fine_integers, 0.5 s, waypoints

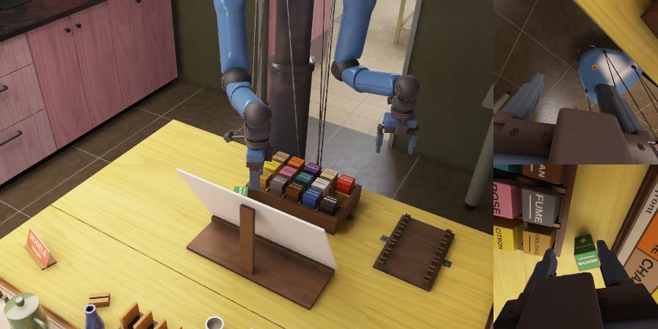R 485 -100 123, 0 0 -100, 100 -9 0, 62. L 300 340 127, 0 0 -100, 0 -100 0, 94. Base. Camera 1692 -43 1074, -80 -6 -60, -7 100 0
48532,-9986,12340,-23134,-21220,20,6208,30037,34017,12727,-31410,28,-25,9400,0,0,0

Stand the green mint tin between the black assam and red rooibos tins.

49511,-14801,11591,-22355,-22070,44,6208,30035,34028,12726,-31407,28,-20,9400,-5,-18,-1
